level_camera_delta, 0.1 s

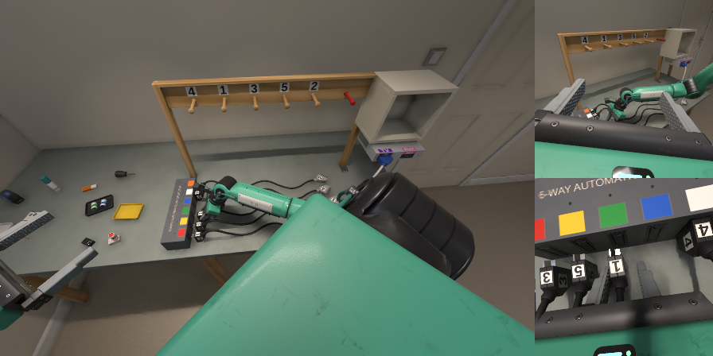R -276 762 462, -59 81 -5, -10 -1 99, 38. L -353 331 154, 49 7 87, 86 16 -49, 110. Camera 802, 0 75 66, 100 0 0

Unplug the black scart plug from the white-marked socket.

R499486500 L500500500500500500500
